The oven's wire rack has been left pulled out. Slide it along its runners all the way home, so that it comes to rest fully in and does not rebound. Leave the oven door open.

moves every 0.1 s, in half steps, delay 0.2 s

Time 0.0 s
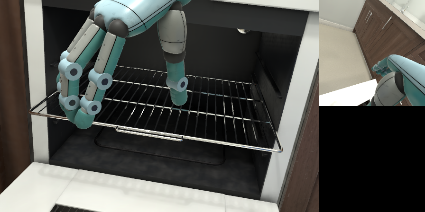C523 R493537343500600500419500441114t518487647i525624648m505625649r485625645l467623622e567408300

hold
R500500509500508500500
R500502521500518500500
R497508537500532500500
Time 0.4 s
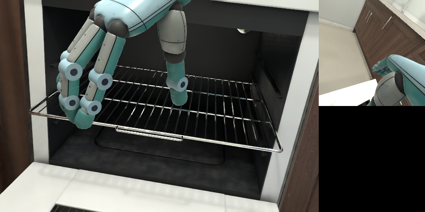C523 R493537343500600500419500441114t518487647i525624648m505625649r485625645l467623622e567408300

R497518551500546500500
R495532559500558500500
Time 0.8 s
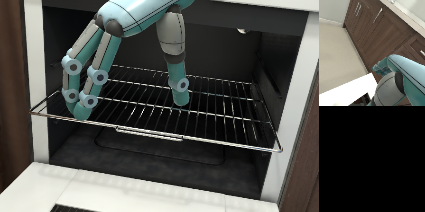C523 R493539350500600499408500462114t518487647i525624648m505625649r485625645l467623622e568409302

R495562562502576501500
R496566557503576499500
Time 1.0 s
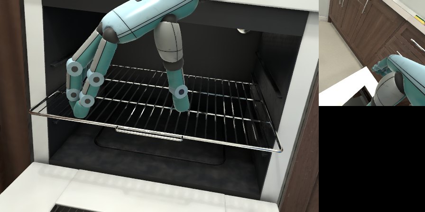C523 R492544356500600499402500482114t518487647i525624648m505625649r485625645l467623622e568411303

R495570554503576499500
R494572552503576499500
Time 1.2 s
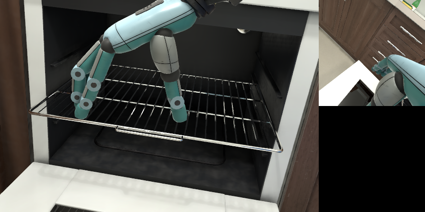C523 R492549361500600499400500504114t518487647i525624648m505625649r485625645l467623622e567413304

R495572550504576500500
R498574549504576500500
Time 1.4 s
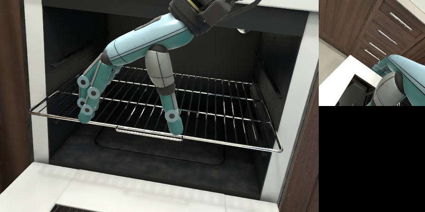C523 R491555365500600499404501526114t518487647i525624648m505625649r485625645l467623622e565416305

R498574549503576499500
R498574549503576499500
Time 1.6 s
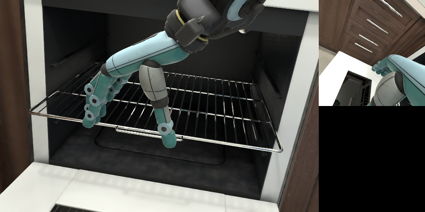C523 R490561370500600499412500547114t518487647i525624648m505625649r485625645l467623622e563420305

R499572547503576499500
R498572545503576499500
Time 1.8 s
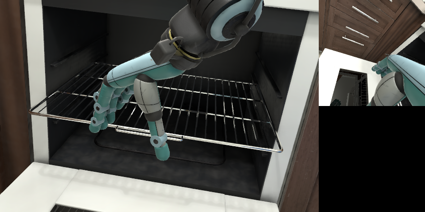C523 R490568374500600499424501565114t518487647i525624648m505625649r485625645l467623622e562427304

R499570547503576499500e496628466
R499570552503576499500
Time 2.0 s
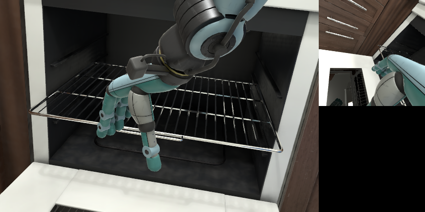C523 R490574378500600499441501580114t518487647i525624648m505625649r485625645l467623622e561437302

R500568553504576500500
R502564554504574500500
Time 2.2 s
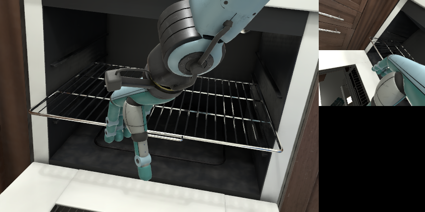C523 R490580382500600498460502592114t518487647i525624648m505625649r485625645l467623622e560446300

R503558552504568500500
R504548550503560499500
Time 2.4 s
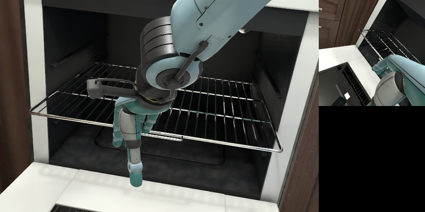C523 R490585387500600499481501598114t518487647i525624648m505625649r485625645l467623622e557455301

R502540545503548499500e465560526
R503532540503532499500
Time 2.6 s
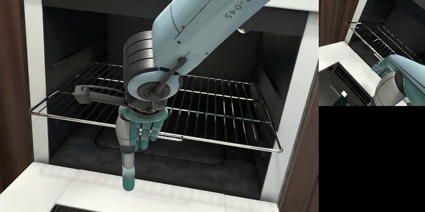C523 R490590391500600499500501600114t518487647i525624648m505625649r485625645l467623622e553460304

R503528536
R503518527
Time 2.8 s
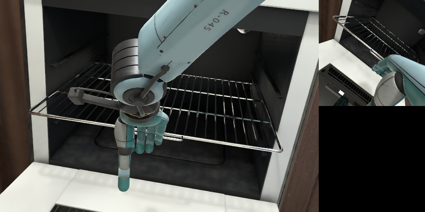C523 R491593395500600500511501599114t518487647i525624648m505625649r485625645l467623622e551465306

R501510514500502500500
hold
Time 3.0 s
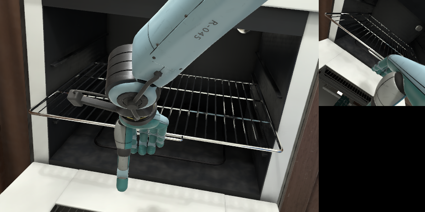C523 R491595398500600500514500599114t518487647i525624648m505625649r485625645l467623622e550467308

hold
hold
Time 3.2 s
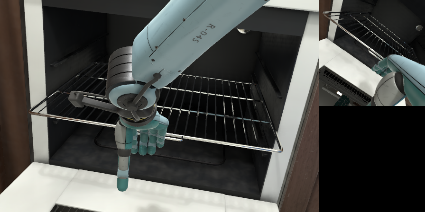C523 R491595398500600500514500599114t518487647i525624648m505625649r485625645l467623622e550468308

R501500503
R505500512
R510502524
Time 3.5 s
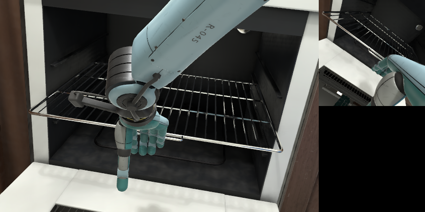C523 R491595398500600500514500599114t518487647i525624648m505625649r485625645l467623622e550468308

R513502535
R512502544
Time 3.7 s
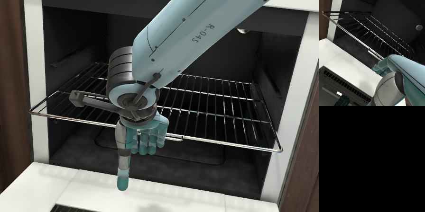C523 R492595400500600500514500599114t518487647i525624648m505625649r485625645l467623622e550468309

R511500554
R513502567
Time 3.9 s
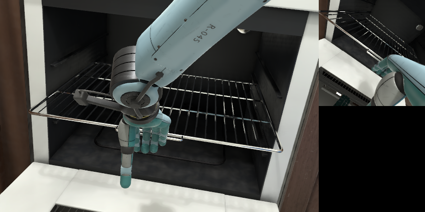C523 R493595403500600500514500599114t518487647i525624648m505625649r485625645l467623622e550469311

R515498588e501526548
R516500603m500505499
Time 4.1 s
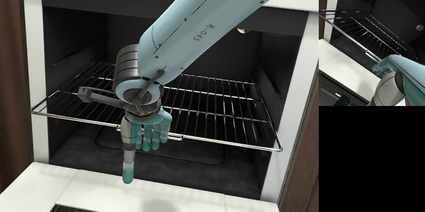C523 R493596408500600500514500599114t518487647i525624648m505621650r485625645l467623622e549470314

R518498611m500506499
R519498614502500501500m500507499
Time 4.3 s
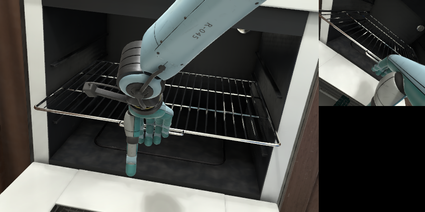C523 R495596416500600500514500599114t518487647i525624648m505621650r485625645l467623622e550472319

R518498604
R514498590m500507498
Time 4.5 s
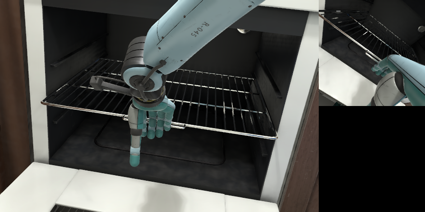C523 R496596425500600499514501599114t518487647i525624648m505622650r485625645l467623622e549475325

R511498570
R508498551m499507498
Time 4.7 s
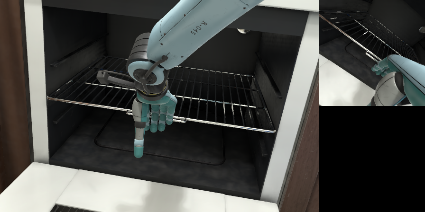C523 R497596433500600499514501599114t518487647i525624648m505623650r485625645l467623622e549477330

R506498531e502518513
hold
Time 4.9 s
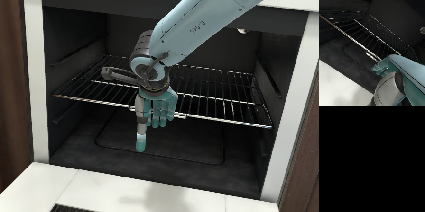C523 R498596438500600500514501599114t518487647i525624648m505624649r485625645l467623622e549478333

hold
hold
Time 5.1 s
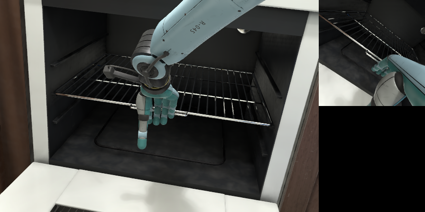C523 R498596440500600500514500599114t518487647i525624648m505625649r485625645l467623622e550480334

hold
R501498503
